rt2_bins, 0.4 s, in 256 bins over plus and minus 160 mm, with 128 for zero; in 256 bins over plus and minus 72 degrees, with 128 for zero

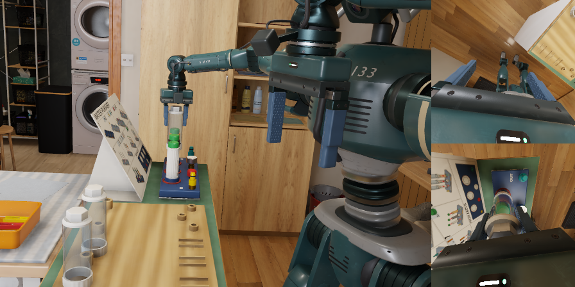R 176 -755 188, 0 0 -100, -98 19 0, 56. L 362 207 374, 0 0 -100, 0 -100 0, 110. Base. Camera 713 658 515, -43 -87 -25, -90 43 7

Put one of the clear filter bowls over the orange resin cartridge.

0 128 128 100 128 128 128 139 128 128 128 128 128 128 0 128 128 128
